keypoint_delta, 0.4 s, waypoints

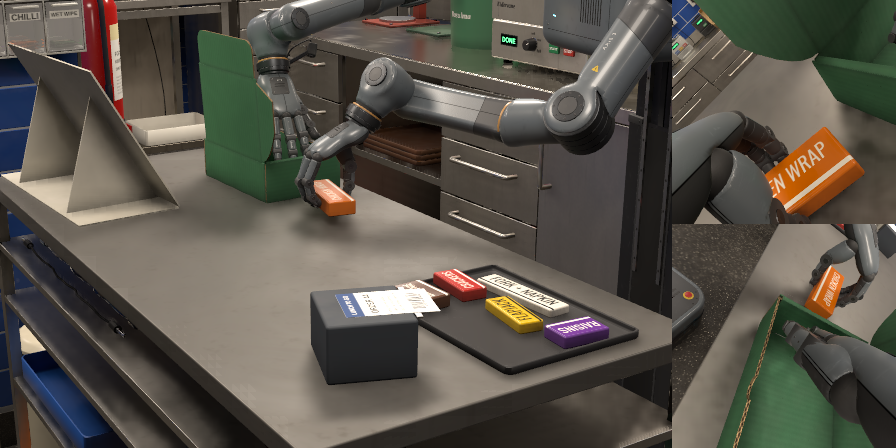R -103 493 2096, -8 97 25, 27 26 -93, 28, tips 58 103 74, 33 142 97, 6 153 101, -21 141 102. L -19 527 1844, 1 100 -1, 95 0 31, 46, tips 17 -15 124, 26 -77 124, 6 -77 125, -15 -76 121. Base. Camera 1404, 0 30 95, 100 1 0

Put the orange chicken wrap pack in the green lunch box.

R503500493502501495499499503t500500500i500500500m500500500r499502497 L524456452489499497517500507t500492499i500505499m500503499r500502500 B500500500
